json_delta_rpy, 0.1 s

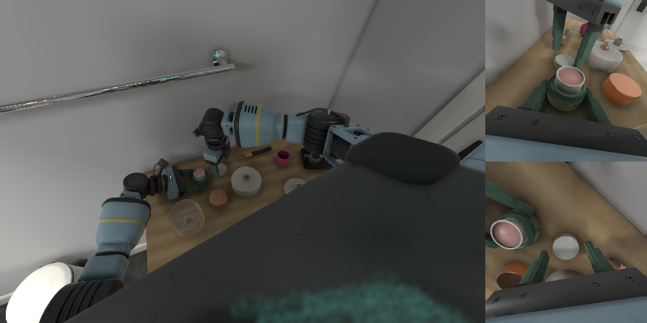R 532 -166 35, 0 0 -100, 65 -76 0, 66. L 529 -75 14, -7 -92 -39, -100 8 0, 61. Base. Head -30 52. Camera 137 -38 581, 53 -31 -79, -50 -86 0

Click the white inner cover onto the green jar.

{"right": {"position": {"x": 0.0, "y": 0.0, "z": -5.0}}, "left": {"grip": 0.47}}
